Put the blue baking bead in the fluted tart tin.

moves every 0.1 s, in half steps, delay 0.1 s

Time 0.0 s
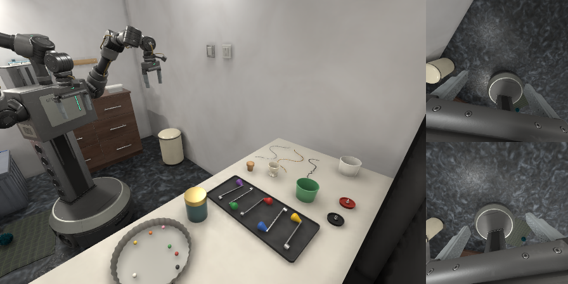C527 R344571473500600500463500407110e279483455 L414559552500600500463500407110e358500583

hold
B502500500
B506500500
B512500501
B519500501
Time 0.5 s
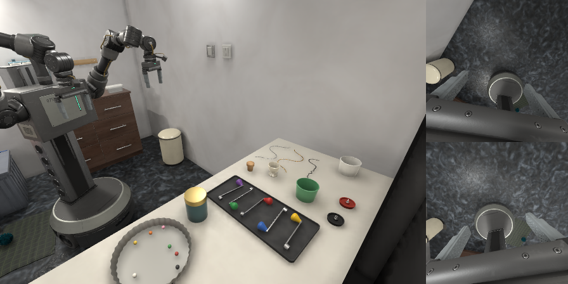C527 R347570472500600500463500407110e282483454 L416559551500600500463500407110e360500582

B525500501
B531500502
B537500502
B542500502
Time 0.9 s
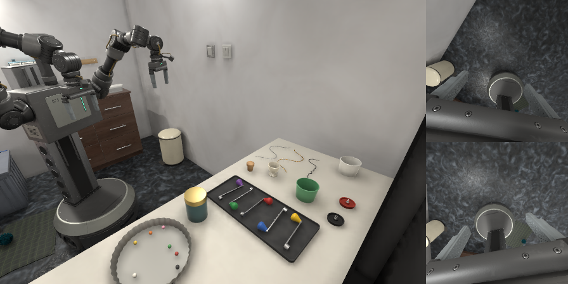C527 R359570468500600500464500407110e295483449 L428559547500600500464500407110e373500577

B547500503
B552500503
B555500503
B559500503
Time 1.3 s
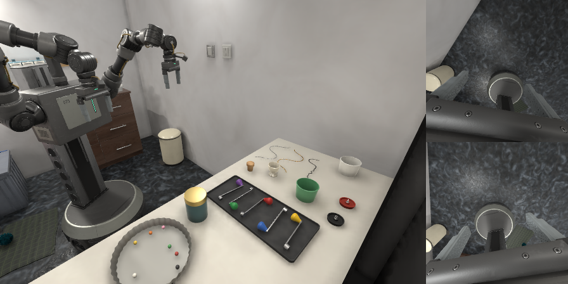C527 R381571460500600500464500407110e316483441 L449559540500600500464500407110e393500570

B563500504
B566500504
B568500504
B569500504
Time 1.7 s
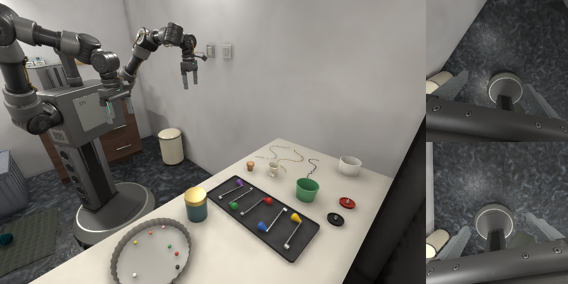C527 R409571451500600500465500406110e344483431 L476559532500600500465500406110e420500561

B571501504
B573501504
B572500502
B573500502
